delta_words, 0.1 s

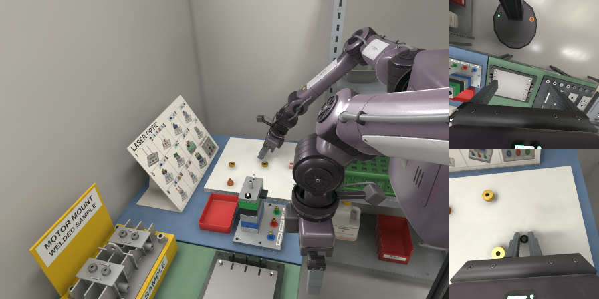R 87 764 1077, -48 87 15, 29 0 96, 16. L 108 479 350, 0 100 0, -12 0 -99, 110. Base. Camera 782, -5 56 83, 100 9 0

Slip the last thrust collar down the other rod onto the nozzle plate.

R up 8 tipaway 0 close 16 L right 0 B500500500
